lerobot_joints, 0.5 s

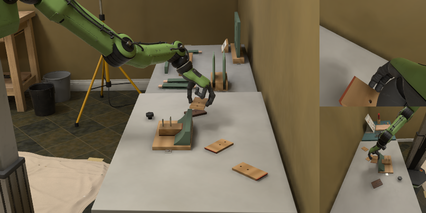R joints 25 35 50 -70 77, 483 -573 129, 2 8 -100, -1 -100 -8, 52, tips 15 12 125, 24 79 125, 6 79 125, -10 42 57. Torso joints 936. Base. Camera -1128 -934 771, 88 29 -37, 29 -96 -5
{"j1.pos": 25.0, "j2.pos": 35.1, "j3.pos": 49.8, "j4.pos": -70.0, "j5.pos": 77.0, "grip.pos": 54, "thumb_x.pos": 15.0, "thumb_y.pos": 12.3, "thumb_z.pos": 124.6, "index_x.pos": 24.0, "index_y.pos": 79.2, "index_z.pos": 125.3, "middle_x.pos": 6.4, "middle_y.pos": 79.3, "middle_z.pos": 125.2, "ring_x.pos": -9.8, "ring_y.pos": 42.2, "ring_z.pos": 56.6, "t1.pos": 936.0, "forward.pos": 0.0, "left.pos": 0.0, "turn_left.pos": 0.0}

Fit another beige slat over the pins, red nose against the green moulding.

{"j1.pos": 30.7, "j2.pos": 33.3, "j3.pos": 43.8, "j4.pos": -85.8, "j5.pos": 101.0, "grip.pos": 39, "thumb_x.pos": 15.6, "thumb_y.pos": 21.0, "thumb_z.pos": 124.2, "index_x.pos": 23.5, "index_y.pos": 75.5, "index_z.pos": 124.7, "middle_x.pos": 6.2, "middle_y.pos": 76.2, "middle_z.pos": 124.7, "ring_x.pos": -9.8, "ring_y.pos": 41.8, "ring_z.pos": 56.8, "t1.pos": 936.0, "forward.pos": -0.1, "left.pos": 0.0, "turn_left.pos": 0.0}
